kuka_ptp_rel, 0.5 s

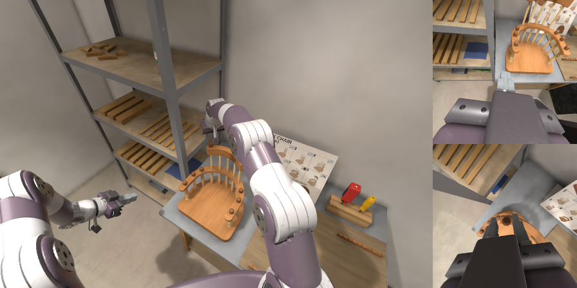R joints -5 44 19 50 0 42 0, 687 -137 1194, 43 3 -90, 8 -100 0, 34. L joints 28 39 36 87 -93 -54 20, 512 221 1073, 50 -65 -57, -81 -59 -3, 0. Torso joints 893. Base. Camera 25 -17 1773, 71 -16 -69, -22 -98 0

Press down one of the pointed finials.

R: PTP_REL {A1 0.06, A2 -8.30, A3 7.14, A4 7.98, A5 0.29, A6 -15.64, A7 -0.19}
R: GRIP(0.0)
